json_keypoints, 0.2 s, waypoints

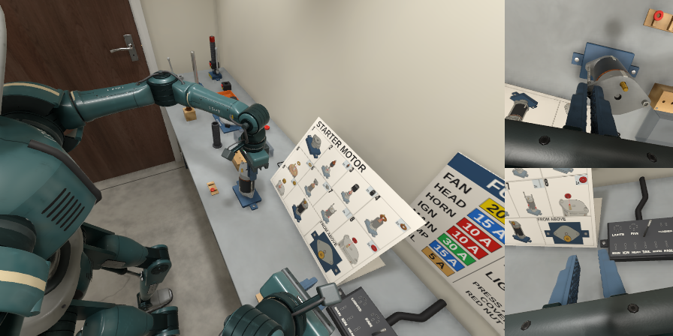R 533 -331 198, 75 19 -64, 24 -97 -1, 24. L 545 41 145, 0 0 -100, -6 100 0, 7. Base. Camera 352 -404 673, 28 64 -71, 93 -37 3
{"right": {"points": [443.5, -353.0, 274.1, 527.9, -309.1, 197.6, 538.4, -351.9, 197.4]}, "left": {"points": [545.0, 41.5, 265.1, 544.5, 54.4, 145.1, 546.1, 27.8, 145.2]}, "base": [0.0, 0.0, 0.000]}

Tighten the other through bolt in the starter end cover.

{"left": {"points": [544.8, 41.6, 265.1, 544.5, 51.2, 145.1, 545.6, 31.2, 145.1]}, "base": [0.0, 0.2, 0.000]}
